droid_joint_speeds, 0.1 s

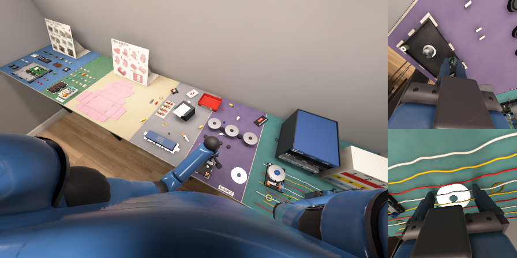R joints 71 16 83 0 -99 -49, 225 -646 25, 0 0 -100, -38 -93 0, 94. L joints -41 5 101 0 -106 66, 368 -38 45, 0 0 -100, 42 -91 0, 16. Torso joints 730. Base. Camera 98 9 821, 52 7 -85, 14 -99 0

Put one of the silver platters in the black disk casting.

[0.00, -0.01, 0.01, 0.00, -0.01, 0.00, 0.00, 0.40, -0.06, 0.30, 0.00, -0.22, -0.66, 0.83, 0.000, 0.000, 0.000, 0.00]
